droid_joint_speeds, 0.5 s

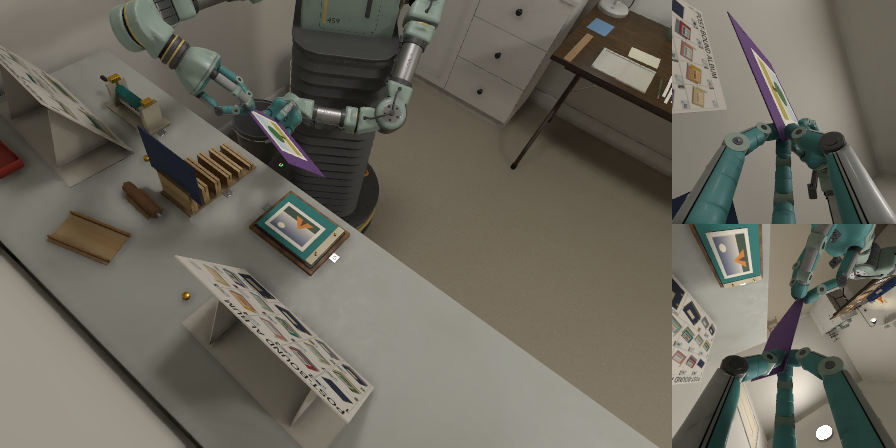R joints 85 50 -57 75 -87 100 69, 578 -225 362, 13 81 -56, -40 56 72, 0, tips 0 -8 146, 6 4 145, -4 4 145. L joints 51 -8 -91 86 75 104 89, 524 -170 279, 83 -11 55, -40 57 72, 4, tips 0 9 147, 8 -6 147, -8 -6 147. Torso joints 361. Base. Camera 1270 -103 968, -56 9 -82, -2 99 12

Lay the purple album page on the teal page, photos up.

[0.00, 0.00, 0.00, 0.00, 0.00, 0.00, 0.00, 0.78, 0.000, 0.000, 0.000, 0.000, 0.000, 0.000, 0.000, 0.000, 0.000, 0.00, 0.00, 0.00, 0.00, 0.00, 0.00, 0.00, 0.77, 0.000, -0.056, -0.037, -0.055, 0.035, -0.055, 0.063, 0.038, -0.054, 0.000, 0.000, 0.000, 0.000]
